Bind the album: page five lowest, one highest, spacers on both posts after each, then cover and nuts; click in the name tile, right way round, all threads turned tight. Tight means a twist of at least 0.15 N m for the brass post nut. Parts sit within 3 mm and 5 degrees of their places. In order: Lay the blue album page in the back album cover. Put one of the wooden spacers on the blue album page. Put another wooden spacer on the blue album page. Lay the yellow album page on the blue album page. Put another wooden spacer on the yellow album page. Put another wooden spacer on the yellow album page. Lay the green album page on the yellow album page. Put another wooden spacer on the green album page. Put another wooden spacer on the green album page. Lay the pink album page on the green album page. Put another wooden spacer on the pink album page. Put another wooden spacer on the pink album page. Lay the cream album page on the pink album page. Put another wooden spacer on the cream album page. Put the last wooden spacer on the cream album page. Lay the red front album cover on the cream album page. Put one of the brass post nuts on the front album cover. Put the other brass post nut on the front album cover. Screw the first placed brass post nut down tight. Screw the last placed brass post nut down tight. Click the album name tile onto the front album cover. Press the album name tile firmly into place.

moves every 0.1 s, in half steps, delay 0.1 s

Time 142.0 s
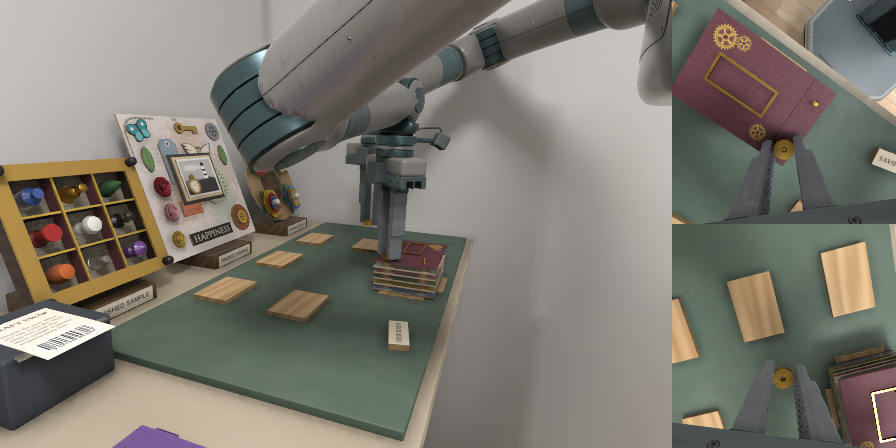C513 R522551480500600500573500431023e592448512 L526555429500600500529500404023e487495354

L499498497500652500500
L499498497500654500500e476442515
L501498498500654500500
L501498498500654500500
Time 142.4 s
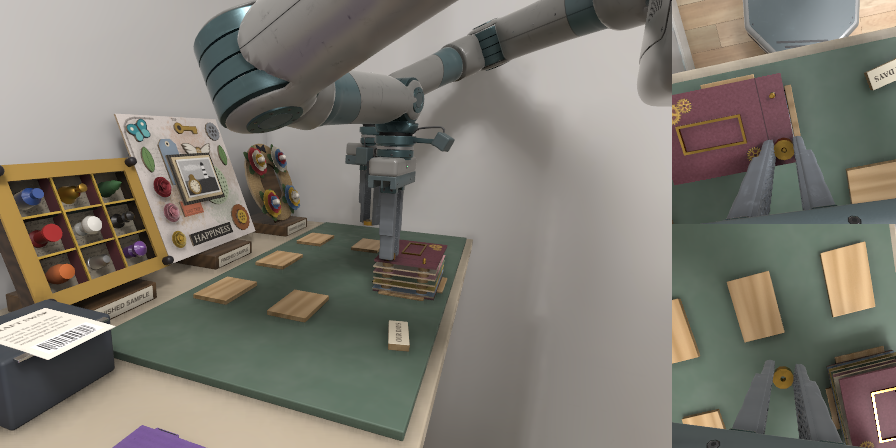C513 R522551480500600500573500431023e592448512 L526555429500600500459500409022e482486356

L501498498500652500500e484446517
L501498498500652500500
L501498498500654500500
L503498499501654498500
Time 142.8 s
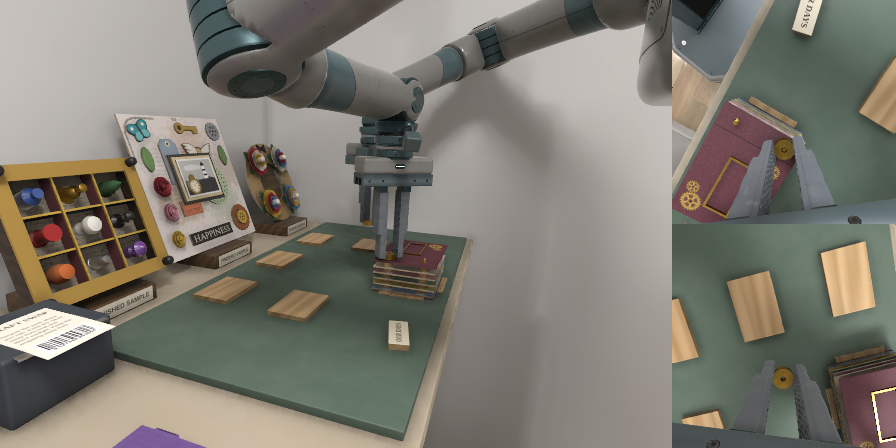C513 R522551480500600500573500431023e592448512 L526555429500600500402500479022e479477359

L503498499501654498500e493454517
L503498499501654498500
L504498497501654498500
L504498497500654500500
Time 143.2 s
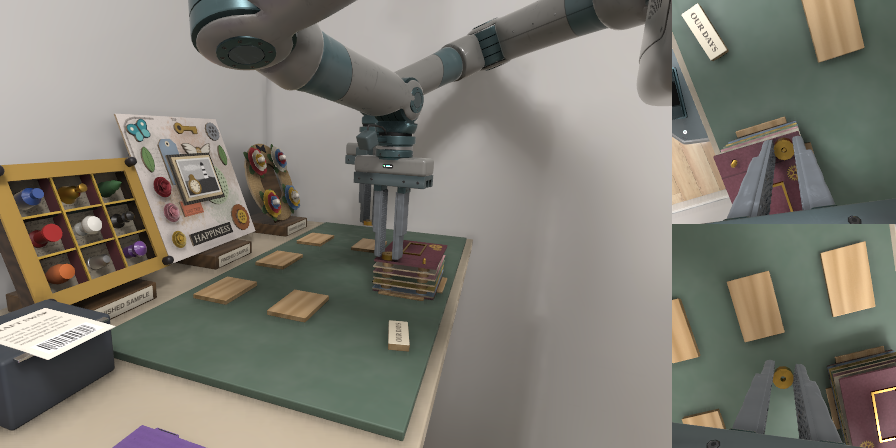C513 R522551480500600500573500431023e592448512 L526555429500600500413500550022e478470361

L504498497500654500500e497460514
L504498497500654500500
L504500497501652498490
L504500497501652498500e502464517
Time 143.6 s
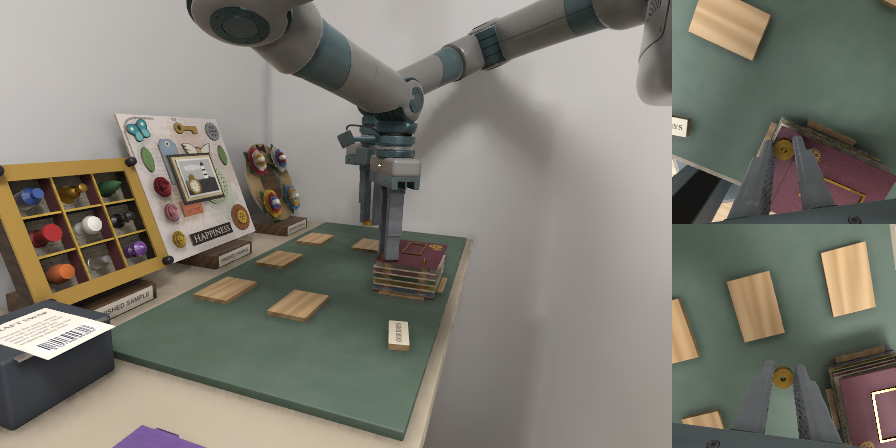C513 R522552480500600500573500431023e592448512 L526555429500600500490500599022e478463364

L504500497501654498500
L504500497500654500500
L504500497500654500500
L504500497500654500500
